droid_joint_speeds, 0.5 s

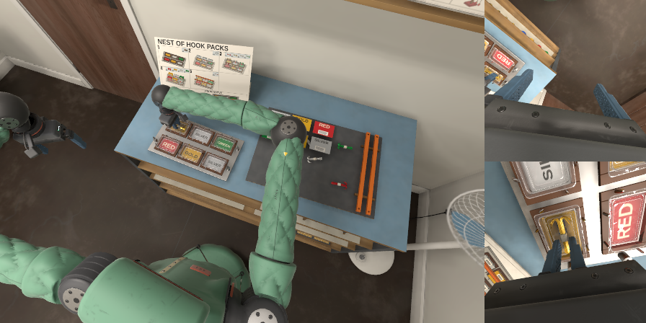R joints 99 5 -99 87 99 -82 3, 731 235 33, 0 0 -100, -98 22 0, 16. L joints 127 87 -90 130 116 -115 69, 445 470 291, 0 0 -100, -34 94 0, 110. Torso joints 464. Base. Camera 214 -148 1000, 37 5 -93, 17 -99 2

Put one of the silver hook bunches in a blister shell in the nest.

[0.15, 0.22, 0.05, 0.19, 0.12, -0.08, 0.39, 0.79, 0.00, 0.00, 0.00, 0.00, 0.00, 0.00, 0.00, 0.00, -0.002, 0.000, 0.000, 0.000]
